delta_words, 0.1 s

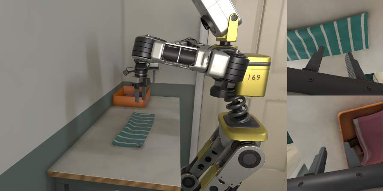R 43 263 1323, 0 100 0, -99 0 15, 39. L -11 304 1044, 0 100 -2, 57 2 82, 48. Base. Camera 1227, 0 26 96, 100 -2 0

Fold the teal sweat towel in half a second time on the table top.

R right 4 up 5 away 18 tipaway 0 L right 7 down 9 away 38 ccw 9 tipleft 1 open 2 B500500500
